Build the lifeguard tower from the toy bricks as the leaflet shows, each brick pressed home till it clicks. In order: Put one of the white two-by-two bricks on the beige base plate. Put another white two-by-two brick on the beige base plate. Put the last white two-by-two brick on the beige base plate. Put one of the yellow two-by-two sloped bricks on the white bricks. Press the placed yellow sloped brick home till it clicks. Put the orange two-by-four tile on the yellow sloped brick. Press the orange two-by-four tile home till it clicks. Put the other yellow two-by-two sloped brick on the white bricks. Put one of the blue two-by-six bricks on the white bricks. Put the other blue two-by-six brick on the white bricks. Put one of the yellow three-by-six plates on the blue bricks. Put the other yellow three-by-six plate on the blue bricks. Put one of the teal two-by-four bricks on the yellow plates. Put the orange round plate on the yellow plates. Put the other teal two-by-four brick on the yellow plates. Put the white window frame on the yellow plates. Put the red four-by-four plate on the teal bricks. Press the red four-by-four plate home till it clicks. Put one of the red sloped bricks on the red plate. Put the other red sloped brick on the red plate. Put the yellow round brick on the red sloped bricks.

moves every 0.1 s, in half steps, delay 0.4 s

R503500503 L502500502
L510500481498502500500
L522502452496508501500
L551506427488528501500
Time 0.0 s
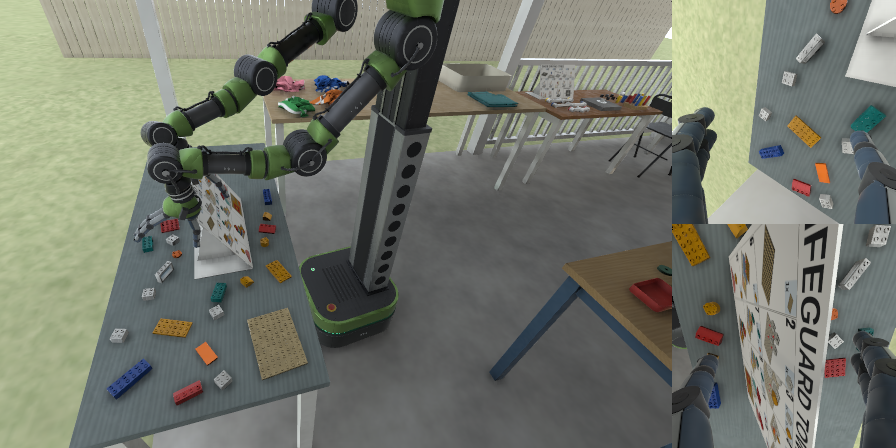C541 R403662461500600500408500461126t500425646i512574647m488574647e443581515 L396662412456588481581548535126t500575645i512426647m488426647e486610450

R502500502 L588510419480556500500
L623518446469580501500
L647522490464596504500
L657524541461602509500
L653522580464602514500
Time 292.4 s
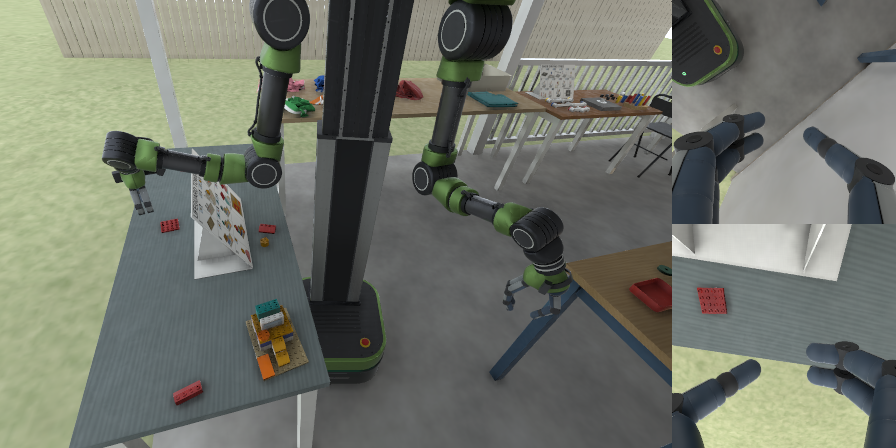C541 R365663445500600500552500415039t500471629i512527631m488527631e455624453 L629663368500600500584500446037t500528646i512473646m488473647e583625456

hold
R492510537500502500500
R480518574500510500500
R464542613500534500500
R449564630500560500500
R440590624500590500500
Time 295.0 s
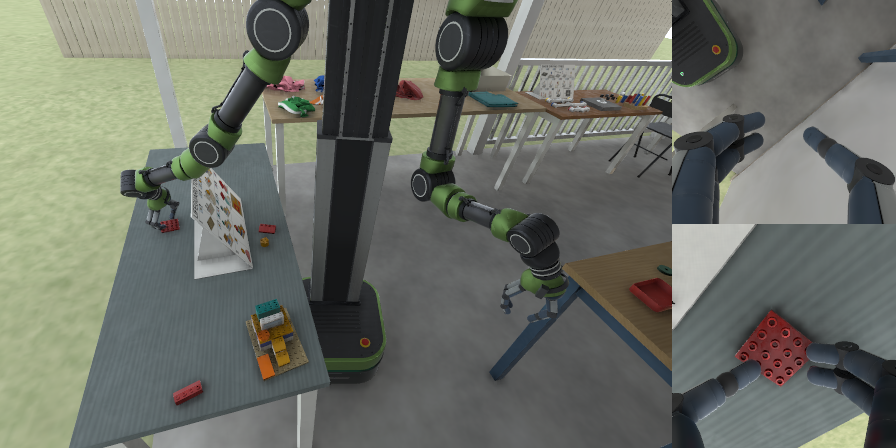C541 R352716488500600500466500406039t500471629i512527631m488527631e419616463 L629666368500600500584500446037t500528646i512473646m488473647e583631456

hold
hold
hold
hold
hold
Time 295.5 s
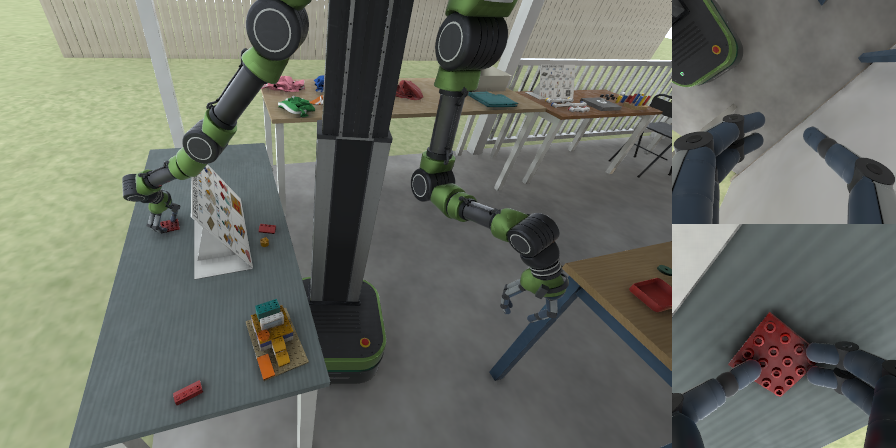C541 R352720488499600500466500406039t500471629i512527631m488527631e415613464 L629666368500600500584500446037t500528646i512473646m488473647e583631456

Ri500495500m500495500
hold
Ri500495500m500495500
Ri500501500m500498500
Rt500504499i500498499m500498499
hold
Rt500505498i500497499
R500500500t500504499m500497499
R500494500i500497499
R500490500
R502476498t500504499i500496499m500496499
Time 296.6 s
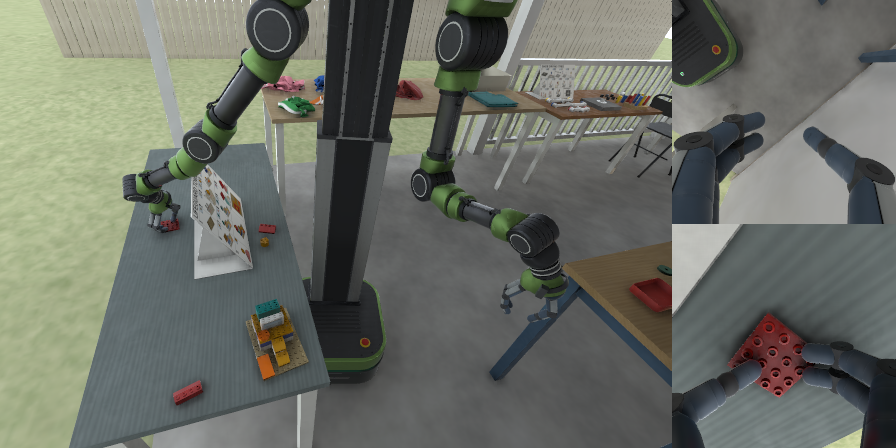C541 R352720488499600500466500406033t500473629i512523630m488523630e415613464 L629666368500600500584500446037t500528646i512473646m488473647e583631456

R501456494t500505498i500496499
R507428476t500506498m500496499
R512400446t500507497i500495498m500495498
R521390409500496500500i500494498
R528394377500492500500t500508497m500494498
R537410354500484498500
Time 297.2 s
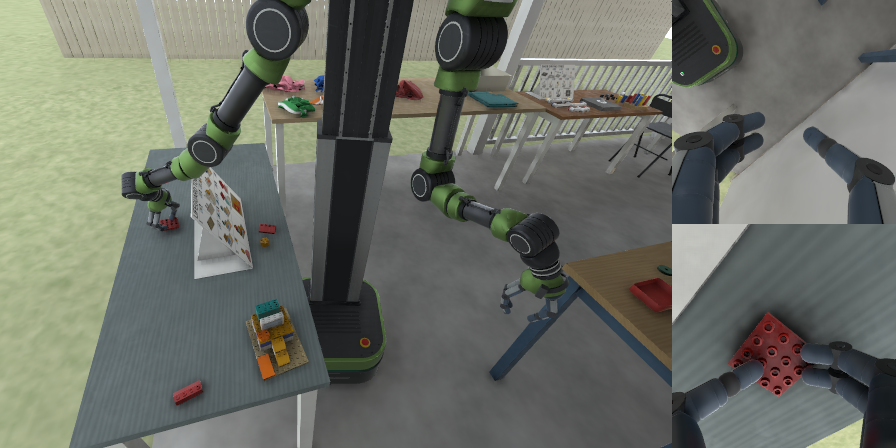C541 R352716488500600500466500406032t500474629i512522630m488522631e419616463 L629666368500600500584500446037t500528646i512473646m488473647e583631456

R542428341498474498500t500509496i500493497m500493497
R549446335498464498500
R555458332498454498500t500510495i500492497m500492497
R562470330500446498500
R569478331500438498500t500512494i500491496m500491496
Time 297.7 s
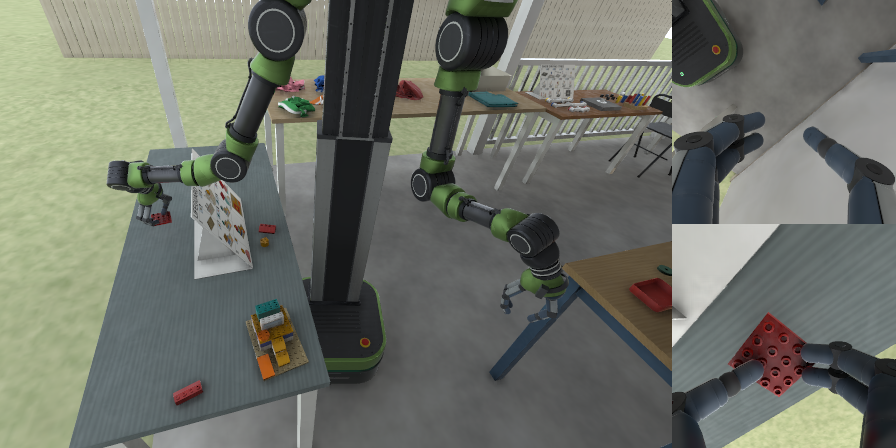C541 R355697471499600501469501405032t500474629i512523631m488523631e434624456 L629666368500600500584500446037t500528646i512473646m488473647e583631456

R575486333500430498500
R582492336498422498500
R594498342498414498500
R603502348498408500500t500514493i500489495m500489495
R613508356498402500500
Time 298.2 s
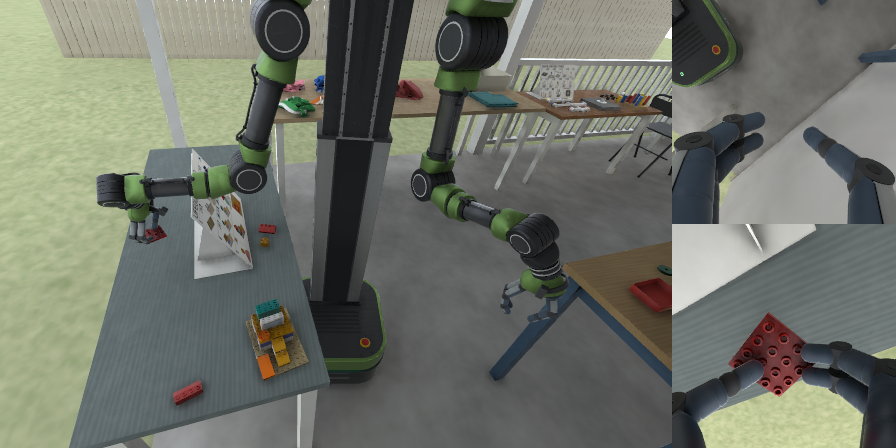C541 R365688439500600501499501400032t500474629i512523631m488523631e446628449 L629666368500600500584500446037t500528646i512473646m488473647e583631456

R624512366500394500500
R632516374500388498500t500515492i500488495m500488495
R640518385500382498500
R647516395498376498500
R652516409498374498500
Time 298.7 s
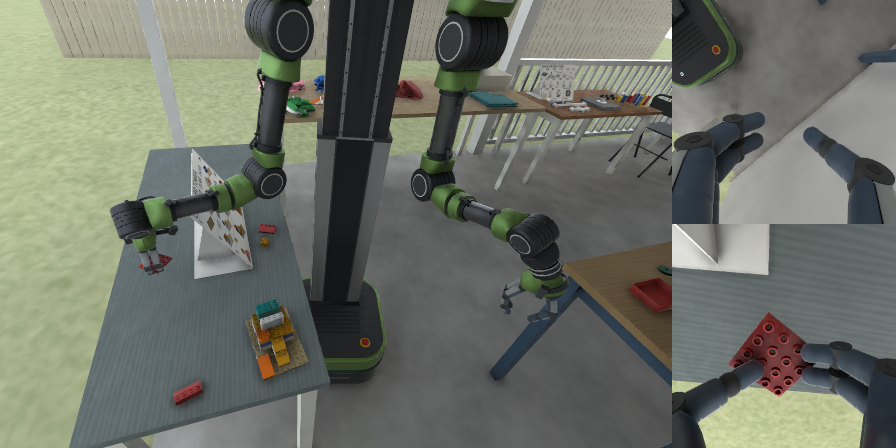C541 R383687408499600501552501415032t500474629i512523631m488523631e458630448 L629666368500600500584500446037t500528646i512473646m488473647e583631456

R655510424498372498500
R658504438498372498500
R658494454498370498500
R659482470498370498500
R660468491498372498500
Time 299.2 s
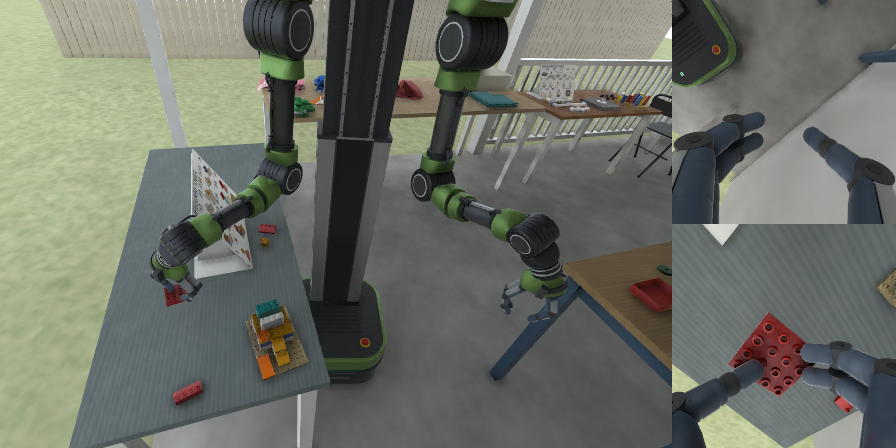C541 R409690386500600501597501476032t500474629i512523631m488523631e469631456 L629666368500600500584500446037t500528646i512473646m488473647e583631456

R662456511498374498500
R658464530498386498500
R650492548500408498500
R620530551500434498500
R581564541
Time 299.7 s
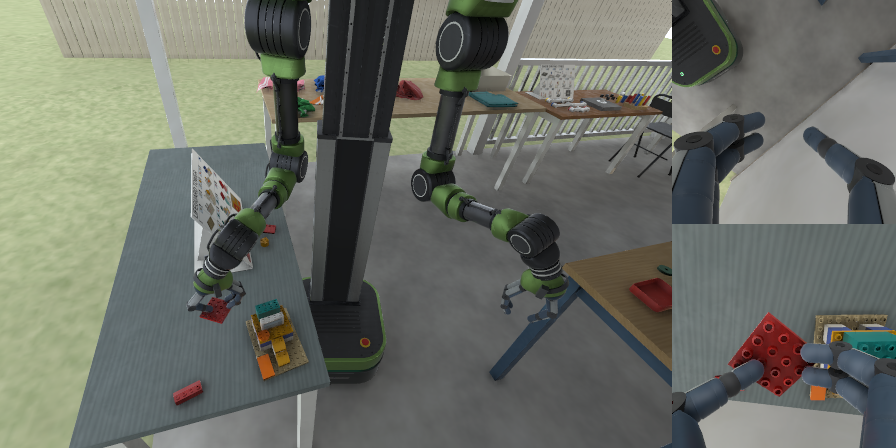C541 R439688377499600501582500558032t500474629i512523631m488523631e473630470 L629666368500600500584500446037t500528646i512473646m488473647e583631456

R543570525499480496500
R519552512
hold
hold
hold
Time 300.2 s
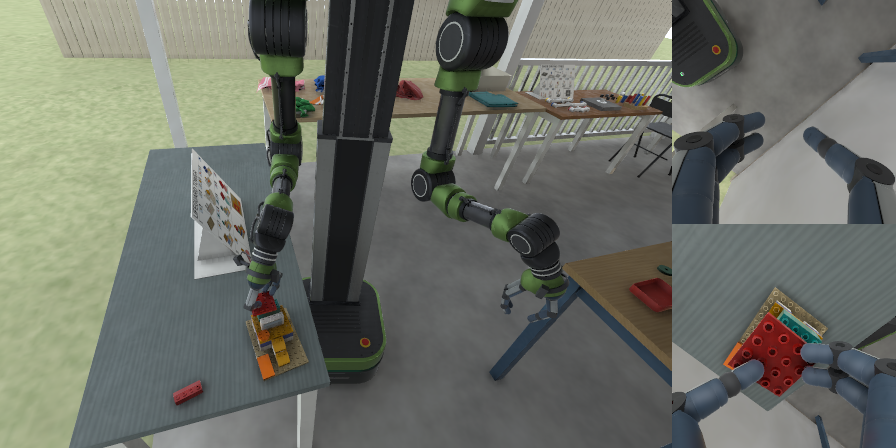C541 R466687384498600500536500593032t500474629i512523631m488523631e469627486 L629666369500600500584500446037t500528646i512473646m488473647e583631456

hold
hold
R498506502498500500500
R498510502
R497514503
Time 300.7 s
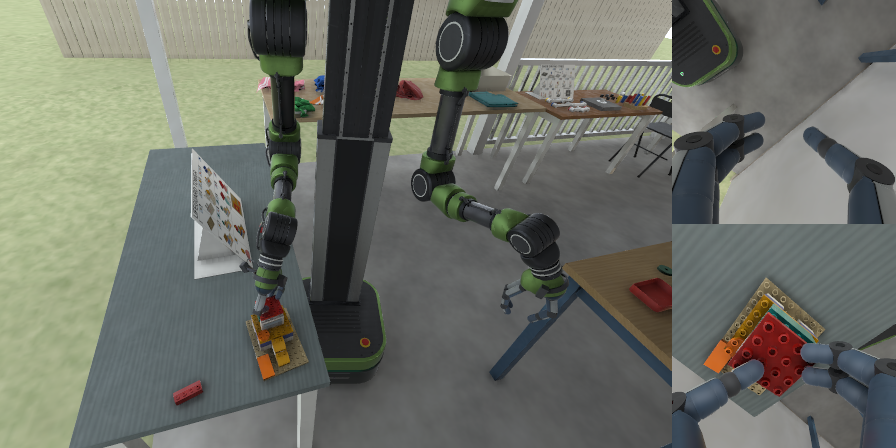C541 R468693385500600500533500594032t500474629i512523631m488523631e468626487 L629666368500600500584500446037t500528646i512473646m488473647e583631456

R498514502
R498512500
R500510500
R500510500
R500510500
R500512502
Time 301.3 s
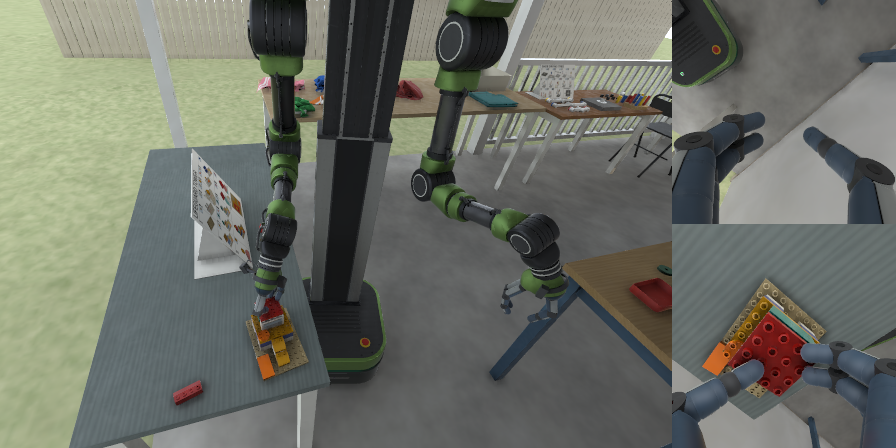C541 R468695385500600499533501594032t500474629i512523631m488523631e468626487 L629666368500600500584500446037t500528646i512473646m488473647e583631456

R500514502
R500526502
R500536502
R500542502
R500546502
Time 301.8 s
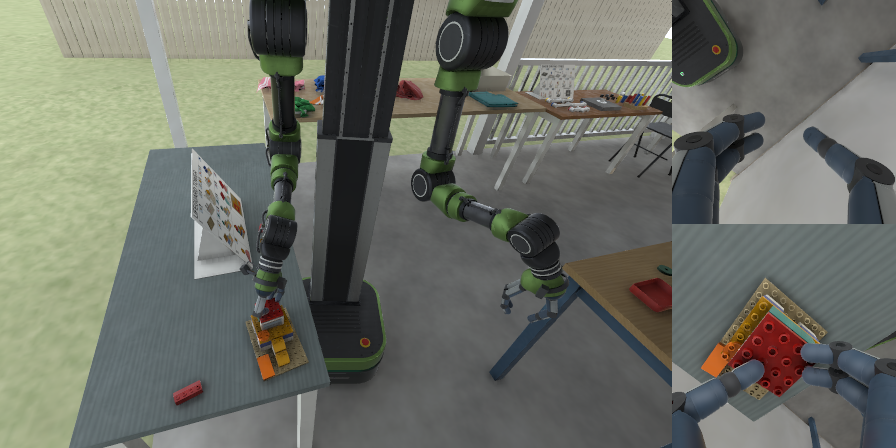C541 R468696385500600499533501594032t500474628i512523631m488523631e468626487 L629666369500600500584500446037t500528646i512473646m488473647e583631456

hold
hold
R498528502
R498516502
R498508502
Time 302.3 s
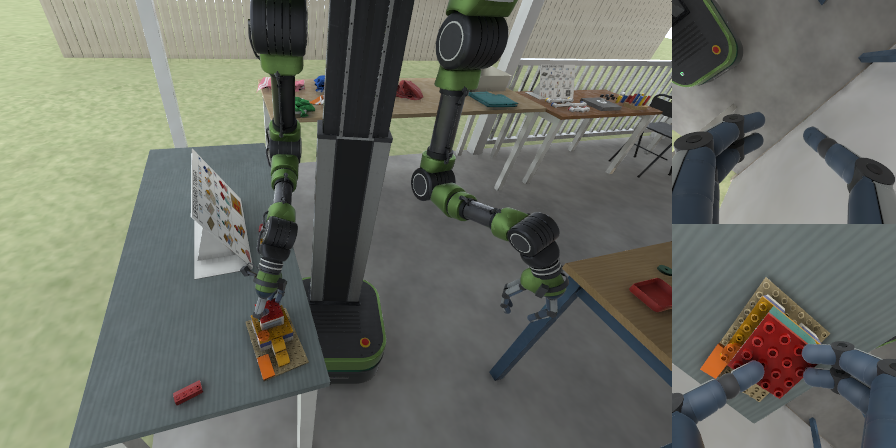C541 R468698385499600498533502594032t500475626i512524629m488524629e468626487 L629666369500600500584500446037t500528646i512473646m488473647e583631456

R500502502
R500500502
R500502502
hold
hold
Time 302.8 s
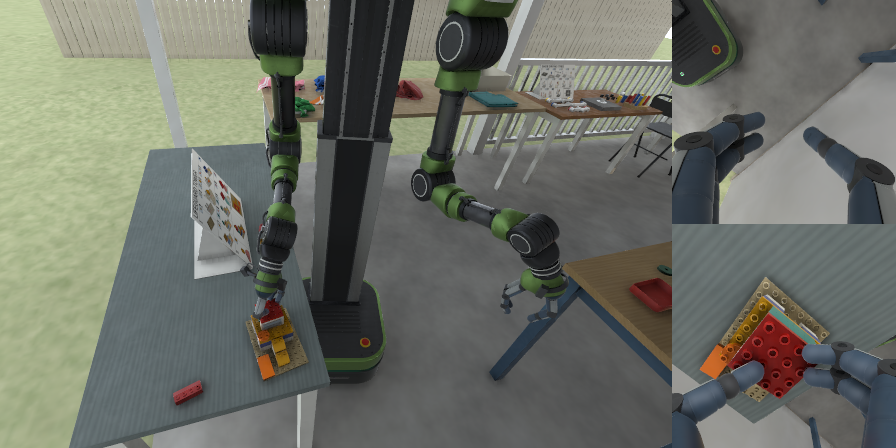C541 R468698385500600499533501594032t500474627i512524629m488524629e468626487 L629667369500600500584500446037t500528646i512473646m488473647e583631456

R500504500
R500508500500500502500
R500520500
R500534500503500503500
R498542500
R498548500
R498548502
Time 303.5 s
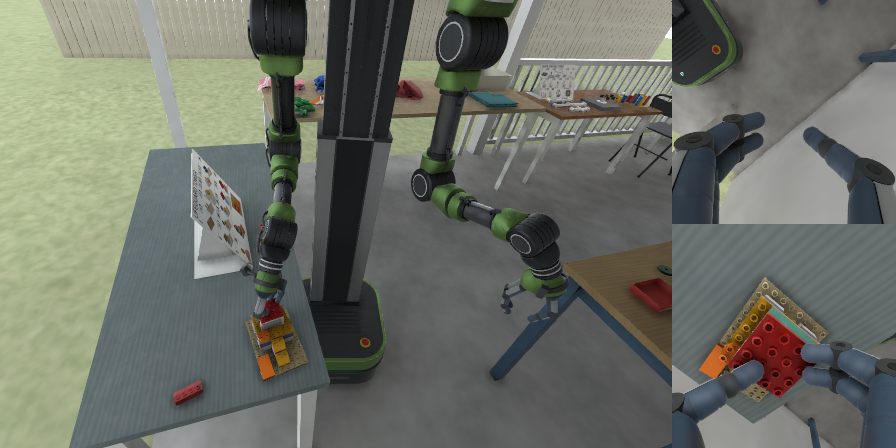C541 R468697385499600499533501594032t500474628i512523630m488523630e468626487 L629666368500600500584500446037t500528646i512473646m488473647e583631456

R498544502
R498532502
R498520502503500497500
R498510502
R498502502502500498500
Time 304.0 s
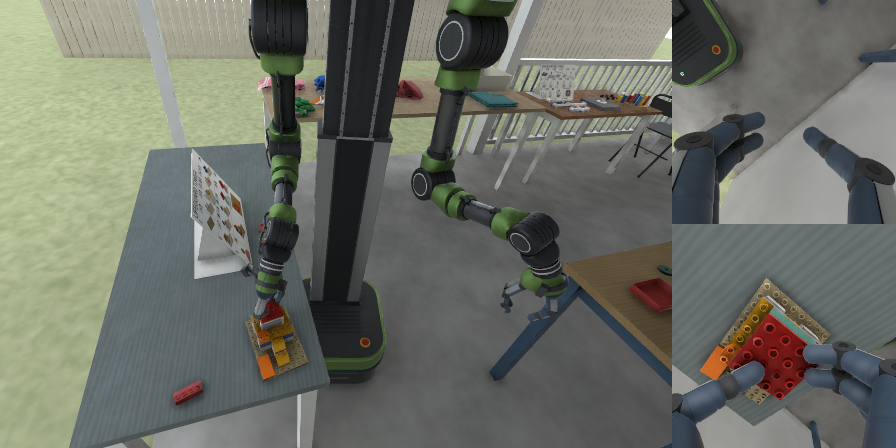C541 R468698385498600499533502594033t500475625i512525628m488525628e468626486 L629666369500600500584500446037t500528646i512473646m488473647e583630456

hold
R500504502
hold
hold
R500504502t500511495i500490496m500490496
Rt500504499i500497499m500497499
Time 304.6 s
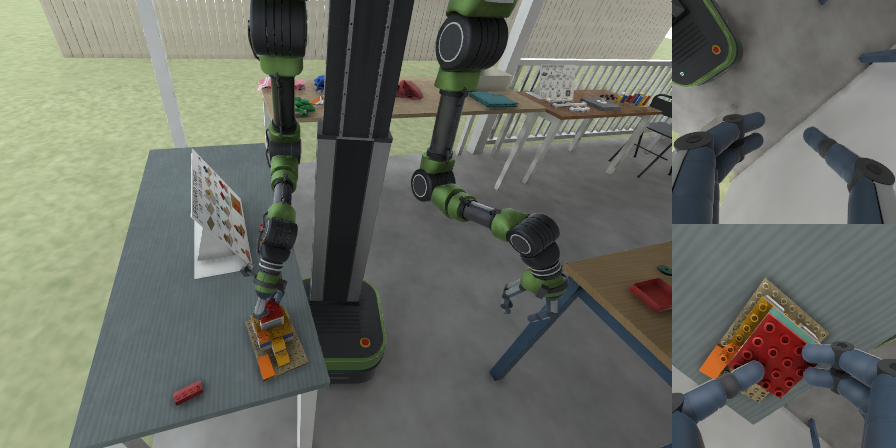C541 R468697385499600500533501594032t500475627i512524630m488524630e468627486 L629666369500600500584500446037t500528646i512473646m488473647e583631456

R498502500t500499500i500501500m500501500
R498500500
R498492500
R500484502
R500478502t500500501i500503500m500502500
R500476502
R500476500t500500501i500502500m500502500
R500478502t500499501
R502492508
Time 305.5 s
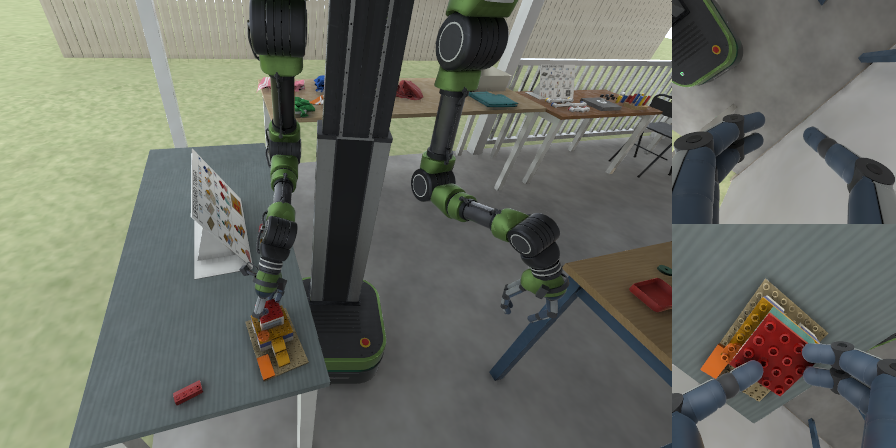C541 R468696385499600500533501594034t500473627i512524630m488524630e468626486 L629666368500600500584500446037t500528646i512473646m488473647e583631456

R506508517
R507522523
R508530525500500498500
R506532519
R503530514
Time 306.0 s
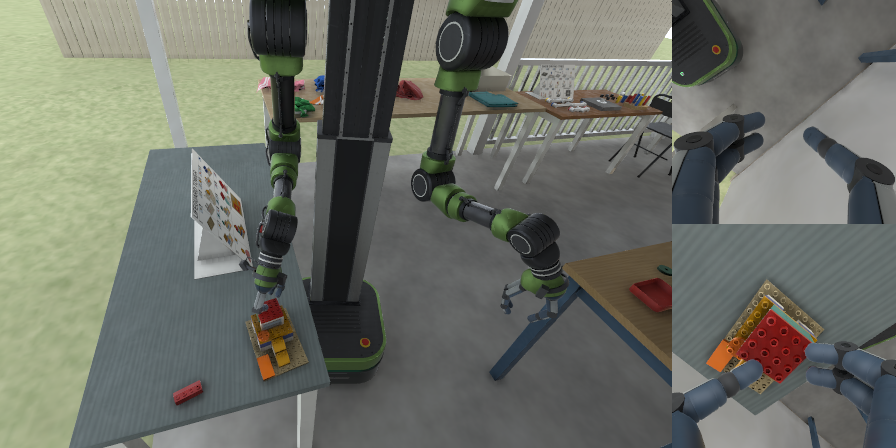C541 R468692385499600500533501594037t500473629i512526631m488526630e468626487 L629666368500600500584500446037t500528646i512473646m488473647e583631456

R501532506
R500534502
R500534500
R501538504
R501536506t500497503
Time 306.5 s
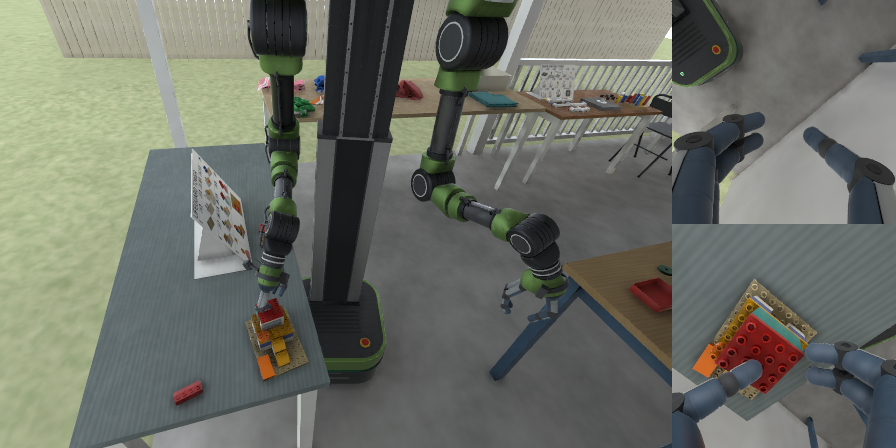C541 R469696389500600500533500594037t500473629i512526631m488526630e467625490 L629666368500600500584500446037t500528646i512473646m488473647e583631456

R502532508506500499500t500496505
R502518508t500494507
R502506510t500493508
R502496508t500492509
R502486508
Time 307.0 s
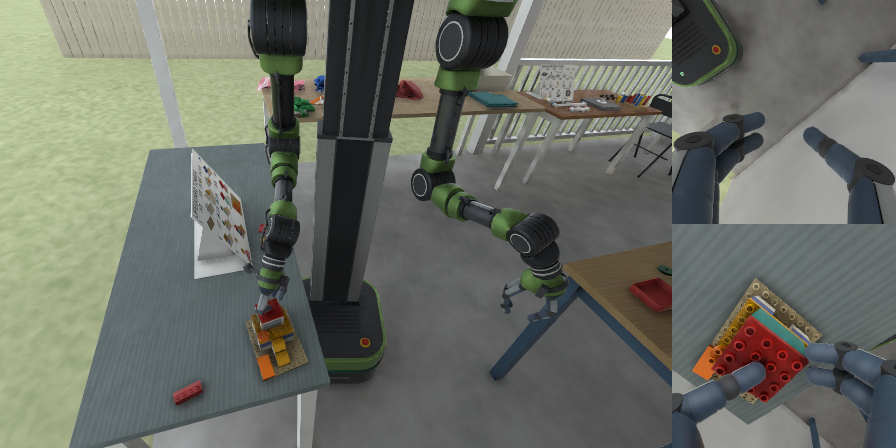C541 R469699388499600497533503594033t500476625i512526631m488526630e467625490 L629666369500600500584500446037t500528646i512473646m488473647e583631456

R501476504t500493506
R500468502
R500470500
Rt500502497
Rt500504496
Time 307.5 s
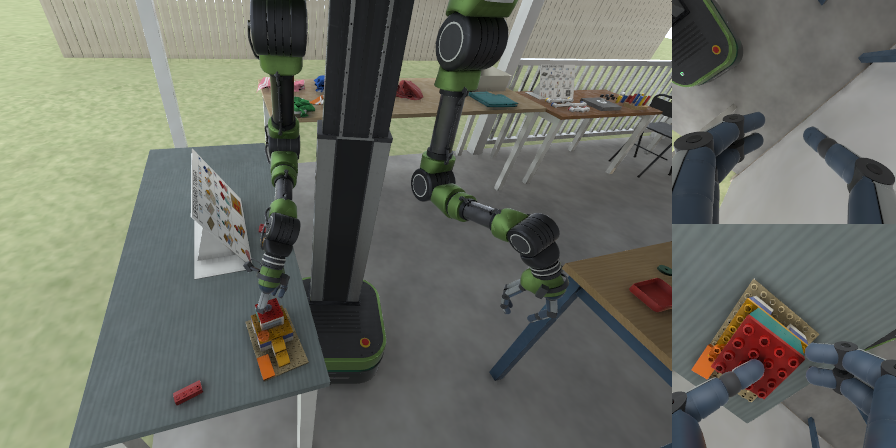C541 R469697389500600498533502594036t500473630i512526631m488526630e467625490 L629666369500600500584500446037t500528646i512473646m488473647e583631456

hold
Rt500502498
hold
R500498500
R500478500
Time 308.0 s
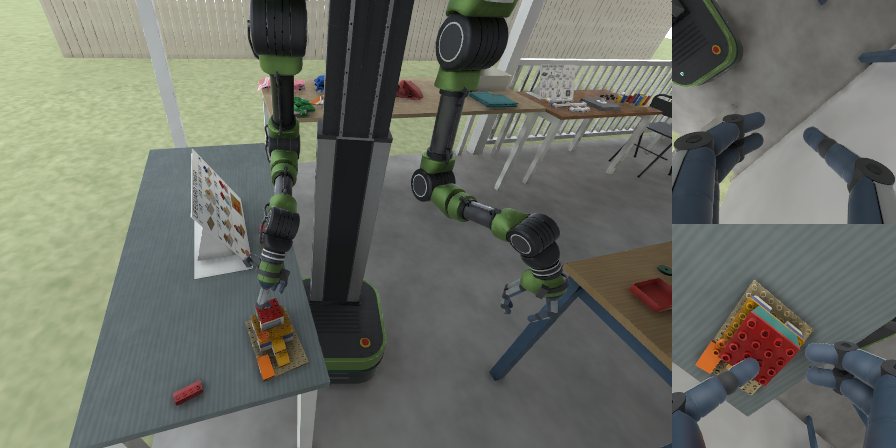C541 R469693389500600500533500594039t500470631i512526631m488526630e467625491 L629666368500600500584500446037t500528646i512473646m488473647e583631456

R500460500
R500460502
hold
hold
R498498500
hold
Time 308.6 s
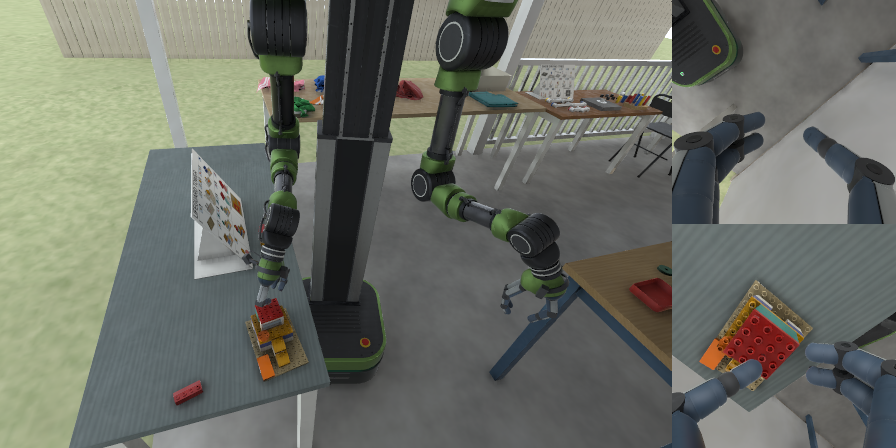C541 R469689389500600500533500594037t500472630i512526631m488526630e467625491 L629666368500600500584500446037t500528646i512473646m488473647e583631456

hold
hold
Rt500494506i500506506m500506506
Rt500479515i500520515m500520515
Rt500463516i500536516m500536516
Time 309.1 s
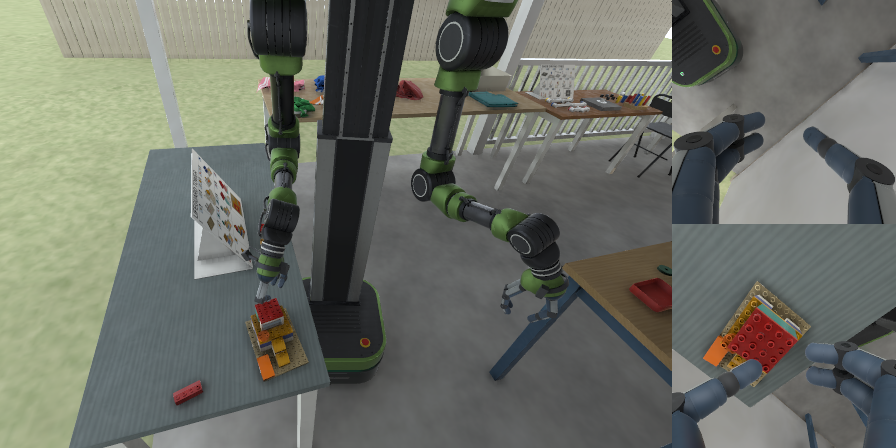C541 R469686389500600500533500594037t500472630i512526631m488526630e467625491 L629666368500600500584500446037t500528646i512473646m488473647e583631456

Rt500464510i500539509m500539509
hold
Rt500487499i500512499m500512499
Rt500494498i500503499
hold
R500498498t500504500i500496500m500496500
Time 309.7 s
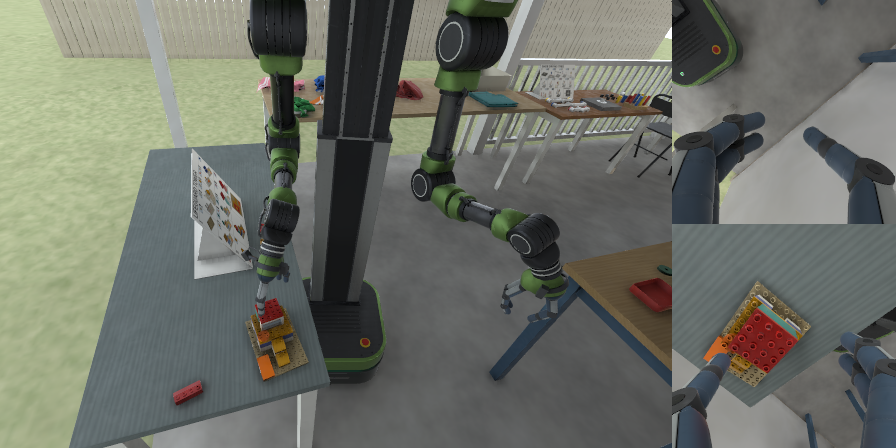C541 R469686389500600500533500594118t500433647i512568648m488567648e467625491 L629666368500600500584500446037t500528646i512473646m488473647e583631456

R493482479500504500500t500512500i500488500m500488500
R483466451500508500500t500512500
R466474411500512498500t500510499i500490499m500490499
R450496378497516495500t500510499i500490499m500490499
R434524359496526493500t500502500i500501500m500501500
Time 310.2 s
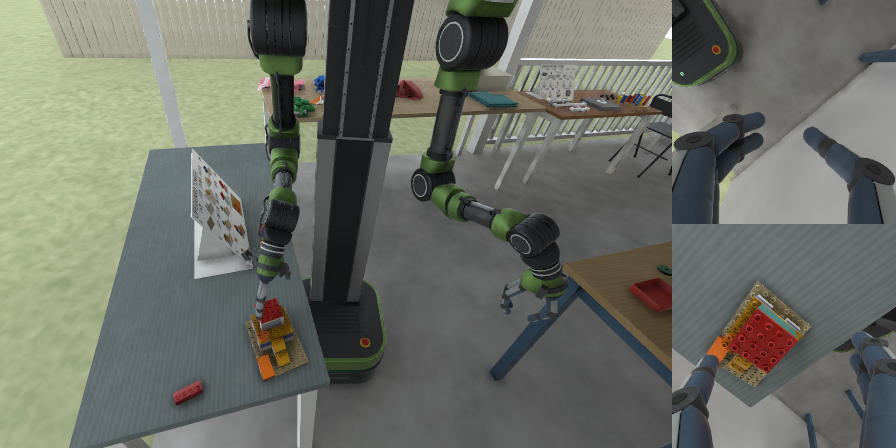C541 R469686389500600500533500594126t500428646i512571647m488571647e467625491 L629666368500600500584500446037t500528646i512473646m488473647e583631456

R423544355494534491500t500508501i500495501m500495501
R411558360493544489500t500504500i500496500m500496500
R403566370492550490500i500496500m500496500
R393570380489556488500t500501499i500497499m500497499
R383572391487558489500t500507500i500495500m500495500
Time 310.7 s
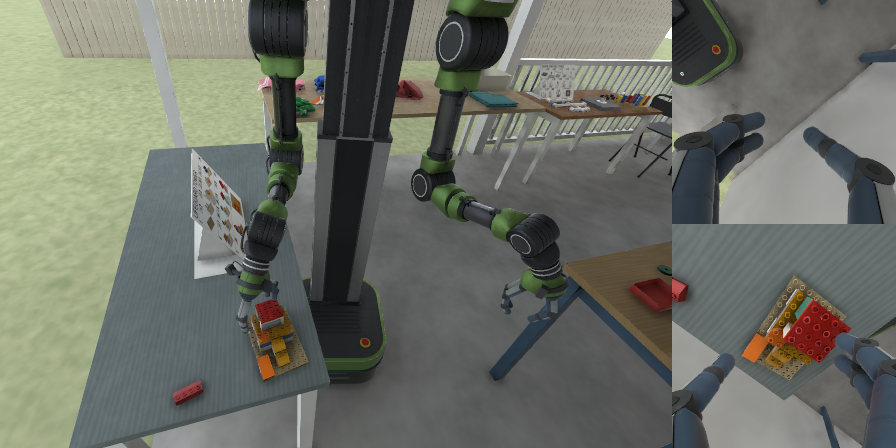C541 R461685370503600499543500590099t500442646i512558647m488559647e470629475 L629666368500600500584500446037t500528646i512473646m488473647e583631456

R372572406486558491500t500518499i500487500m500487500
R369572421486554493500t500499500i500499500m500499500
R389574445490540494500i500503500m500503500
R419570467493524497500
R452554486
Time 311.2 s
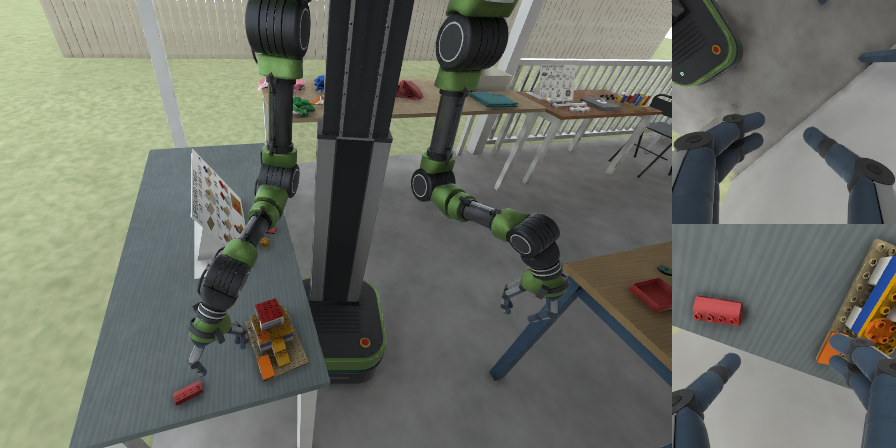C541 R442697345510599491571499570083t500451645i512550647m488551647e468630448 L629666368500600500584500446037t500528646i512473646m488473647e583631456

hold
hold
hold
hold
hold
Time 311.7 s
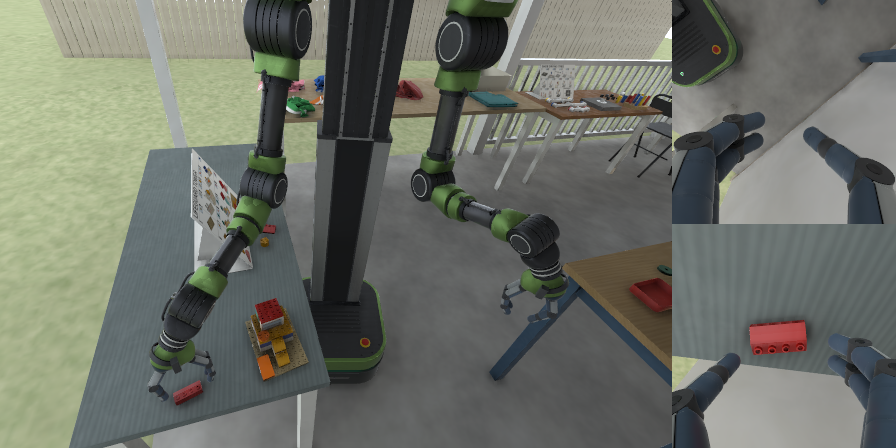C541 R424710336511598484584499554086t500448645i512551647m488551647e461627431 L629666368500600500584500446037t500528646i512473646m488473647e583631456

hold
R500514500t500504500i500496500m500496500
R498526498t500505500
R498534498t500505500i500496500m500496500
R498534498t500505500i500495500m500495500
R500526500t500505500i500495500
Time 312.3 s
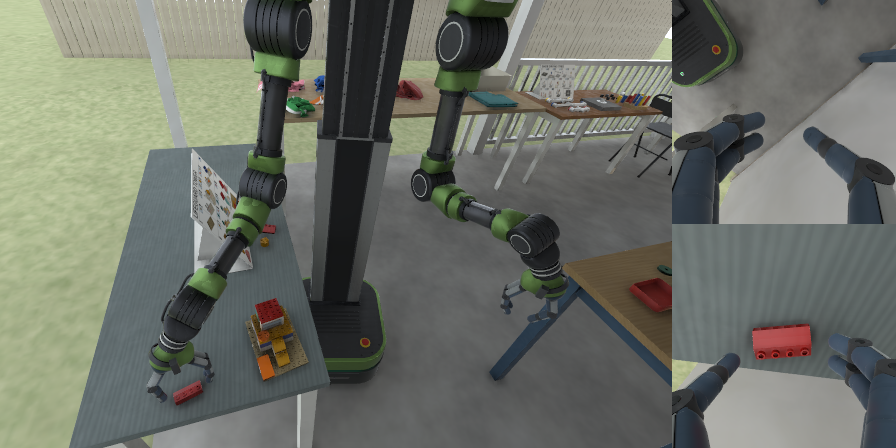C541 R423711336510598484584500554086t500448645i512551647m488551647e460626430 L629666368500600500584500446037t500528646i512473646m488473647e583631456

R500518500t500505500i500495500m500495500
Rt500505500i500495500m500495500
Rt500505500i500495500m500495500
Rt500505500i500495500m500495500
Rt500505500i500495500m500495500
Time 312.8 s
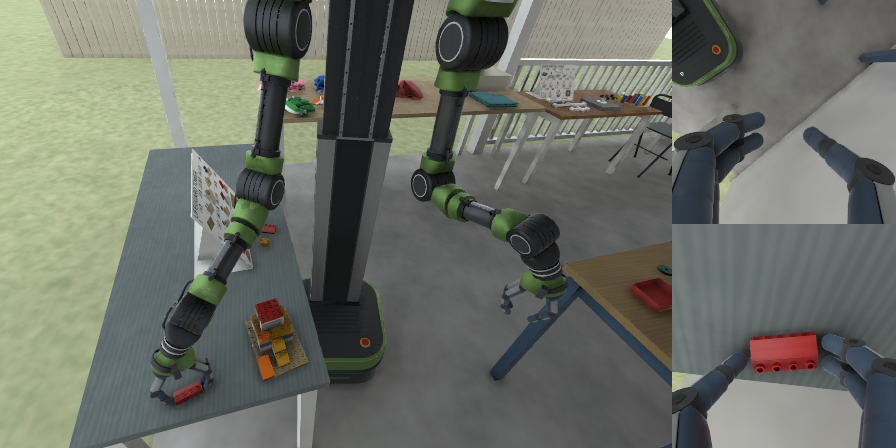C541 R423716335510598484584500554071t500456645i512544647m488544647e459625427 L629666368500600500584500446037t500528646i512473646m488473647e583631456

Rt500501500i500495500m500499500
Rt500499500i500495500
Ri500495500
R501500504t500501500i500499500
R510480510t500511499i500493500m500493499
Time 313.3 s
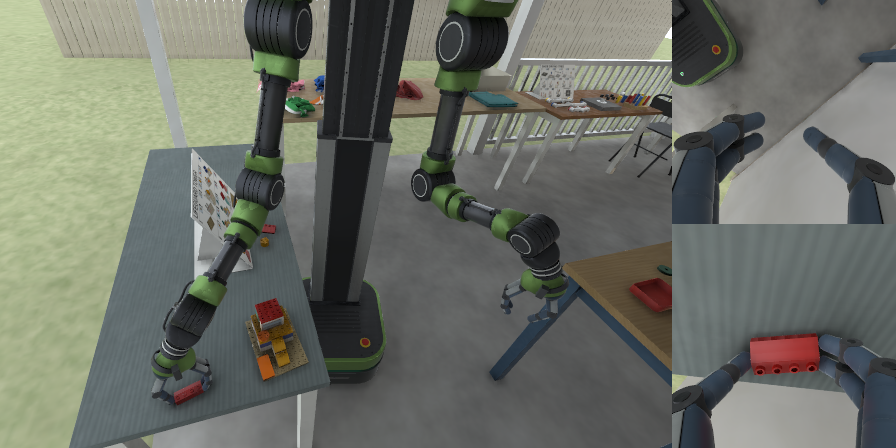C541 R423717335510598484584500554062t500461645i512541646m488540647e459625426 L629666368500600500584500446037t500528646i512473646m488473647e583631456

R525456519t500521496i500486499m500485498
R556434541t500526493i500480497m500479496
R585424561500502500500
R610422580500504500500t500525493i500478496m500477496
R622424587500506498500
R623422593500508498500
R618418599500510498500
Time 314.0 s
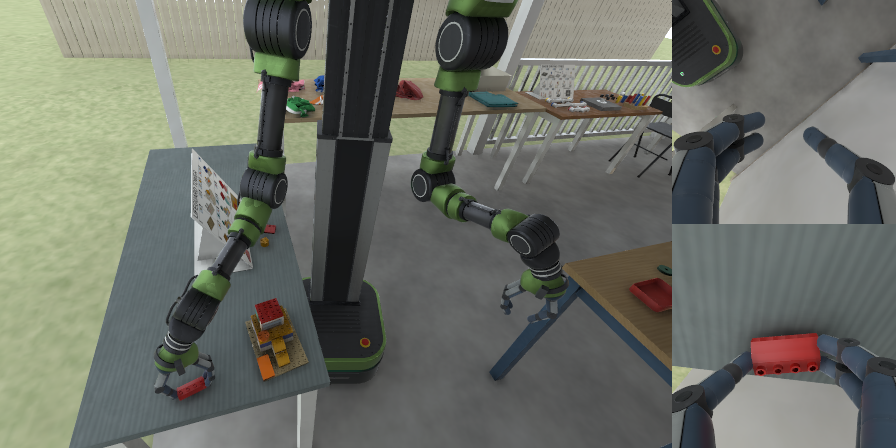C541 R426712337510598484585500553058t500464645i512539647m488539647e461627432 L629666368500600500584500446037t500528646i512473646m488473647e583631456

R607420611500512498500
R594428627502512498500
R575446643502510498500
R560466648502508500500
R542496632
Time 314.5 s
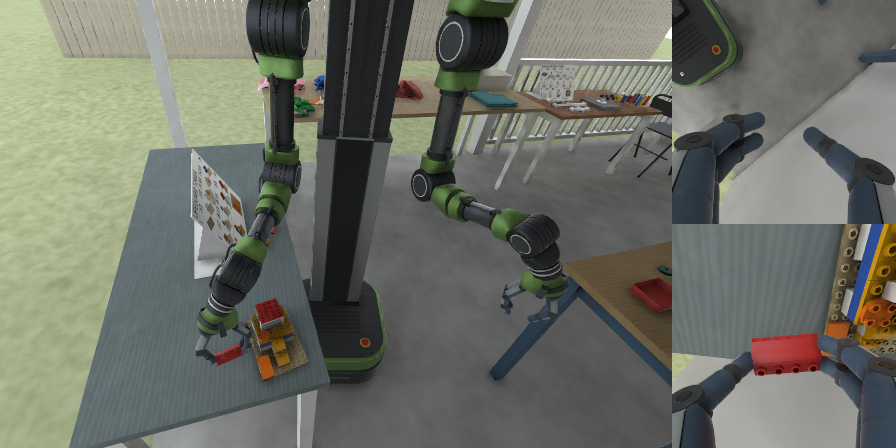C541 R448696353509598483587501550058t500465645i512539647m488539647e470631456 L629666368500600500584500446037t500528646i512473646m488473647e583631456

R528518605
R514524564500502498500
hold
hold
R499504506502500500500
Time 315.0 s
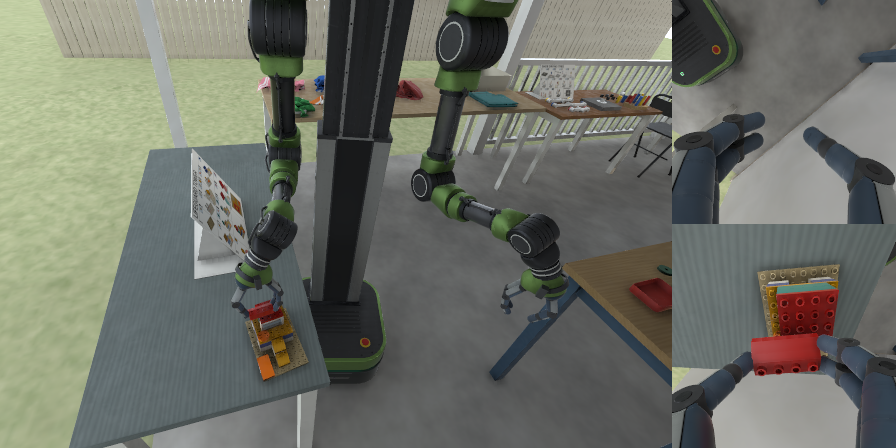C541 R463686378508598483590501544058t500465645i512539647m488539647e468628482 L629666368500600500584500446037t500528646i512473646m488473647e583631456

hold
hold
R498506498502498500500
R497512497503498497500
R497516497
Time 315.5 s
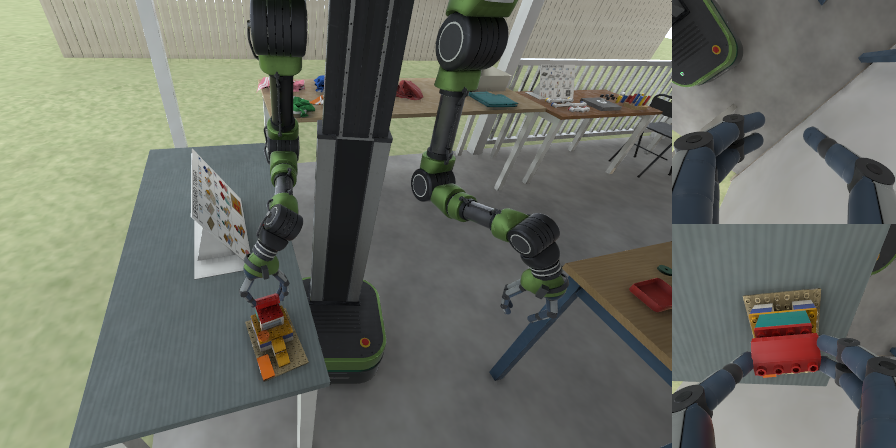C541 R465689386508598482590500544058t500465645i512539647m488539647e466625489 L629666368500600500584500446037t500528646i512473646m488473647e583631456

R500516498
R500512500
R500510502
R500508502
R500510500
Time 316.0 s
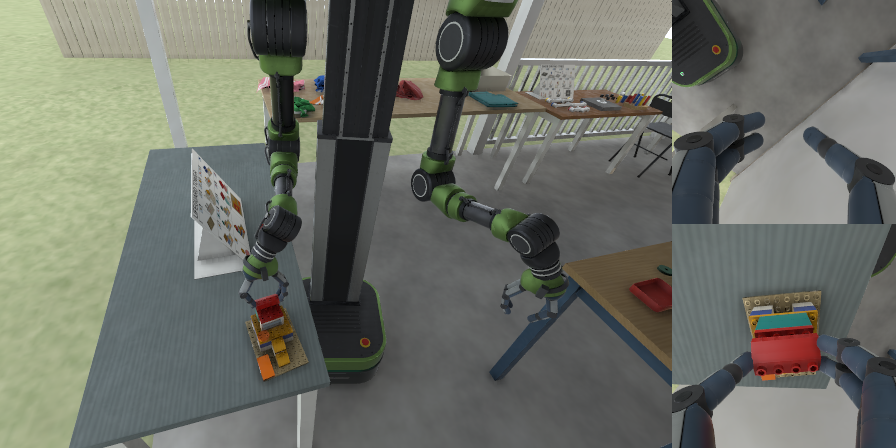C541 R465690386509598484590499544058t500465645i512539647m488539647e467626488 L629666368500600500584500446037t500528646i512473646m488473647e583631456

R500512500
R500514500
R500522500
R500530500
R500534500
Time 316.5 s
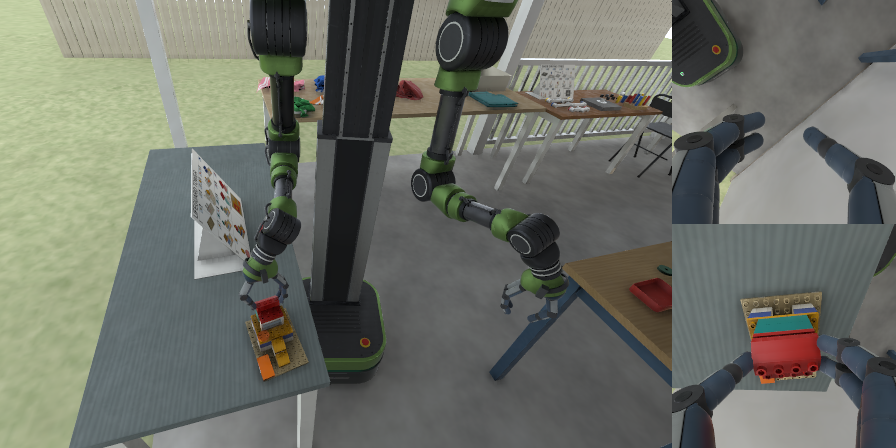C541 R465692386510598485590498544058t500465645i512539647m488539647e467626488 L629666368500600500584500446037t500528646i512473646m488473647e583631456

R500536500
hold
hold
R500522500
R500512502
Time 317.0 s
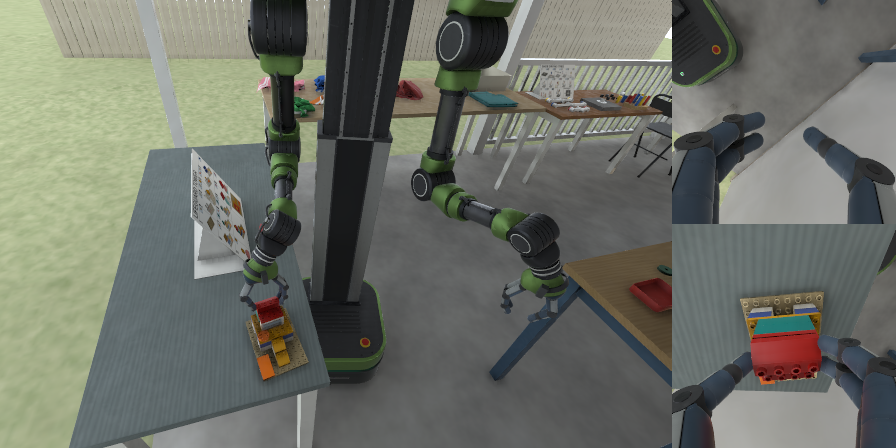C541 R465693386509598484590499544057t500465644i512539646m488539646e467626487 L629666369500600500584500446037t500528646i512473646m488473647e583631456

R500506502
R498502502
R498502502
hold
hold
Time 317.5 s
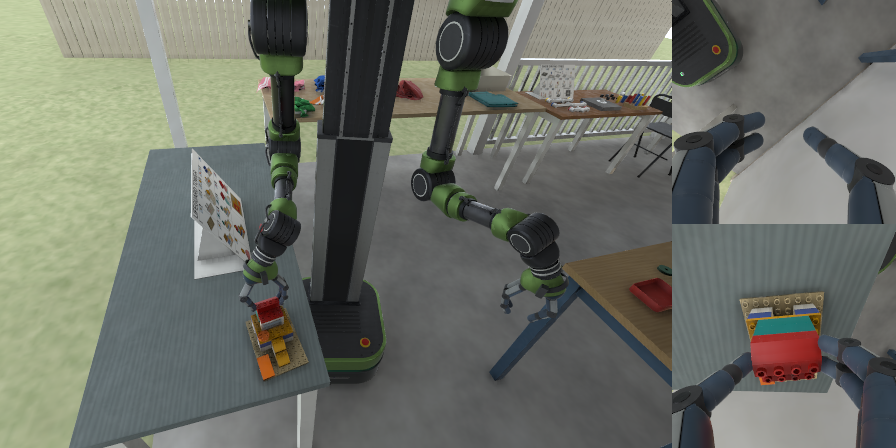C541 R465693386510598484590498544057t500465644i512539646m488539646e467626487 L629667369500600500584500446037t500528646i512473646m488473647e583631456

hold
R500502502t500513498i500489499m500489499
R500498502t500501500i500500501m500499500
R500494502t500499500i500501500m500501500
R499486504t500498500i500502500m500503500
R495468515500500502500t500497500i500503500m500503500
R492454537502502502500t500490500i500507500m500507500
R484466573510508506500t500485501i500510500m500510500
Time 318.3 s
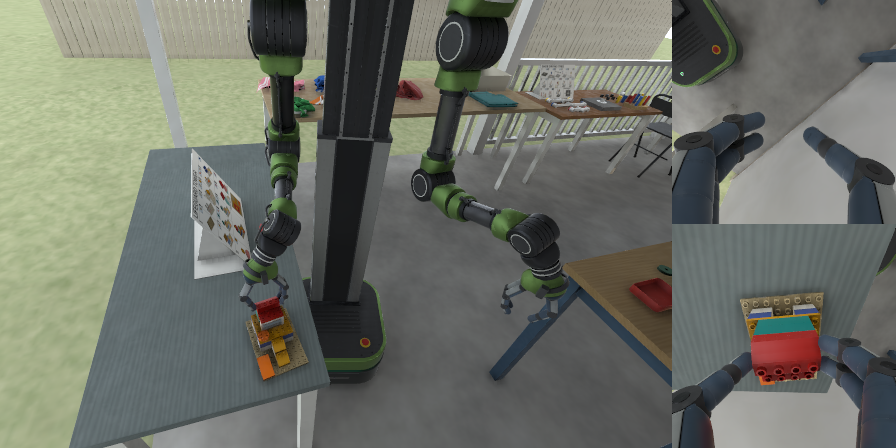C541 R465693386510598485590498544060t500463644i512541647m488540647e467626488 L629666368500600500584500446037t500528646i512473646m488473647e583631456

R475490610521516510500t500488501i500507500m500508500
R469514634530524514500
R467528645536530516500
R465534647538532516500
R467536645540530514500
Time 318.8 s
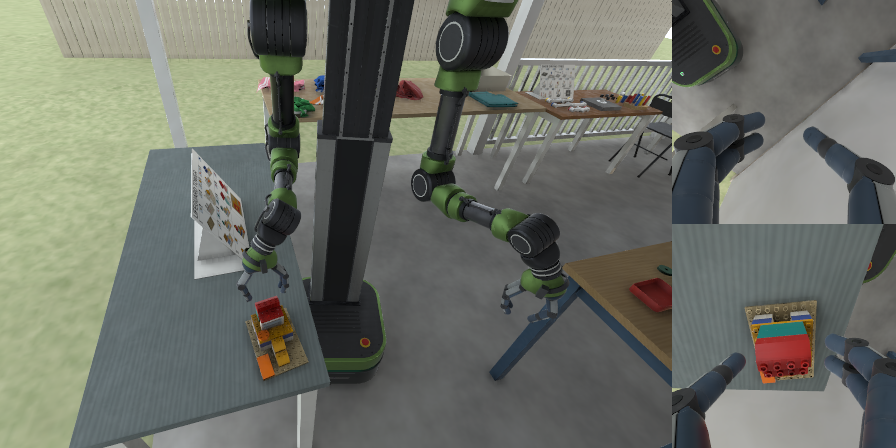C541 R463687393508599487591499542081t500451645i512549647m488549647e467624492 L629666368500600500584500446037t500528646i512473646m488473647e583631456

R469532634533524511500
R474528614526518506500
R483520578
R491512543509506502500
hold
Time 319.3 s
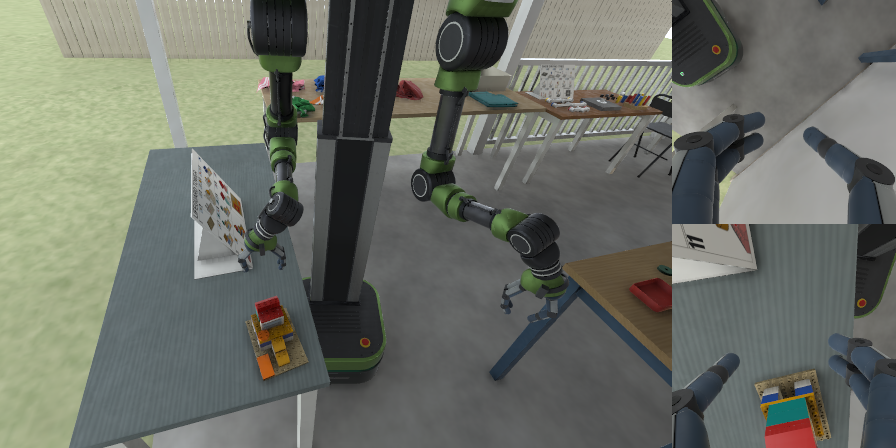C541 R457692421498600510597500524087t500447645i512551647m488552647e464619502 L629666368500600500584500446037t500528646i512473646m488473647e583631456

hold
hold
hold
B497503497
B488512491
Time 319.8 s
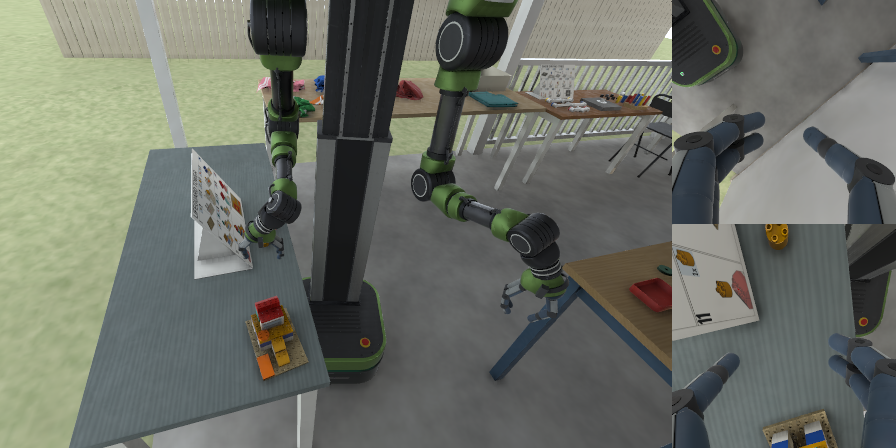C541 R454694434497598519598500518087t500447645i512551647m488552647e464616508 L629666369500600500584500446037t500528646i512473646m488473647e583631456

B478522483
B473527480
B477523483
B487512490
B490500488
B480490476
